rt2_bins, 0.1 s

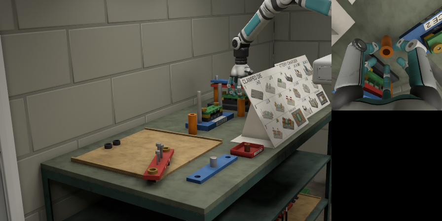R 669 -302 118, 0 0 -100, 100 -1 0, 52, tips 0 -34 147, 32 -11 147, 20 28 147, -20 28 147, -33 -11 147. Base. Camera -247 1588 544, 58 -78 -23, -81 -58 -4

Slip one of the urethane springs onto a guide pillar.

0 128 128 124 128 128 129 171 128 128 128 128 128 128 128 128 128 128 128 128 128 128 128 128 128 128
